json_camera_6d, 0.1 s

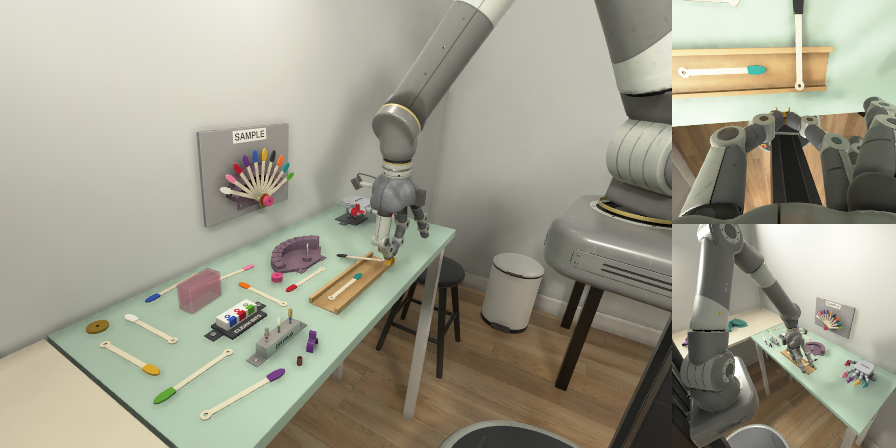R 122 54 810, 1 89 46, 60 -37 71, 0, tips 0 -11 175, 30 108 169, 0 11 177, -30 109 169. Camera 423, 6 -93 -37
{"arm": {"position": [0.122, 0.054, 0.810], "rotation": [-0.799, -0.268, 0.538, 0.601, -0.370, 0.709], "gripper": 0.000, "thumb": [0.000, -0.011, 0.175], "index": [0.030, 0.108, 0.169], "middle": [0.000, 0.011, 0.177], "ring": [-0.030, 0.109, 0.169]}}

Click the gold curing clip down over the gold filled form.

{"arm": {"position": [0.133, 0.001, 0.824], "rotation": [-0.802, -0.262, 0.537, 0.597, -0.370, 0.712], "gripper": 0.000, "thumb": [0.000, 0.012, 0.162], "index": [0.030, 0.101, 0.174], "middle": [0.000, -0.027, 0.154], "ring": [-0.030, 0.101, 0.174]}}
